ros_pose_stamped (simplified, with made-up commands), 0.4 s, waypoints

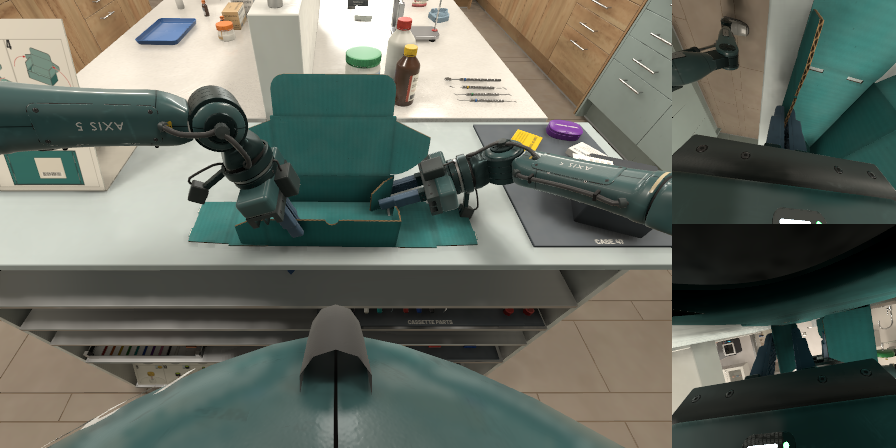R 528 -94 926, 0 92 -40, -100 0 0, 23. L 431 66 953, -1 -35 -94, 100 0 -1, 3. Base. Head 0 50. Camera 106 0 1347, 64 0 -76, 0 -100 0
right_pose: {position: {x: 0.5277, y: -0.0939, z: 0.9255}, orientation: {x: -0.591, y: 0.593, z: 0.386, w: 0.387}}
right_gripper: {position: 0.0226}
left_pose: {position: {x: 0.4315, y: 0.0660, z: 0.9525}, orientation: {x: 0.697, y: 0.695, z: -0.130, w: 0.121}}
left_gripper: {position: 0.0027}
base: {forward: 0.0000, left: 0.0000, turn_left: 0.000}
head: {pan: 0.000, tilt: 0.871}

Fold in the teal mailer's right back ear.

right_pose: {position: {x: 0.5261, y: -0.1510, z: 0.9479}, orientation: {x: -0.644, y: 0.558, z: 0.354, w: 0.386}}
right_gripper: {position: 0.0183}
left_pose: {position: {x: 0.4320, y: 0.0658, z: 0.9488}, orientation: {x: 0.694, y: 0.698, z: -0.130, w: 0.119}}
left_gripper: {position: 0.0030}
base: {forward: 0.0001, left: 0.0000, turn_left: 0.000}
